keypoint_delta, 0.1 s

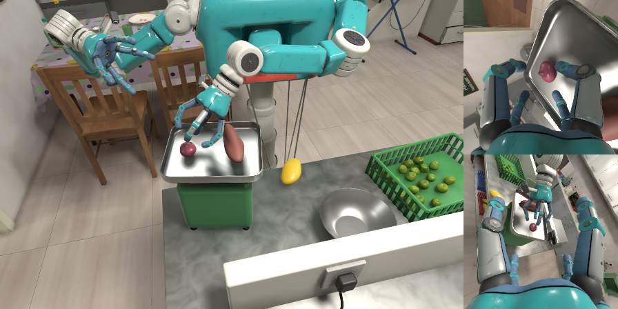R -265 327 666, 84 32 -45, -46 -5 -89, 126, tips 0 -73 123, 72 0 123, 0 72 123, -72 0 123. L -120 447 547, -62 71 -34, 9 49 87, 63, tips 0 38 123, 38 0 123, 0 -38 123, -38 0 123. Camera 727, -4 69 72, 100 6 0

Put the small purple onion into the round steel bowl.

R500500500 L493522494499501503499496496t500500500i500500500m500500500r500500500
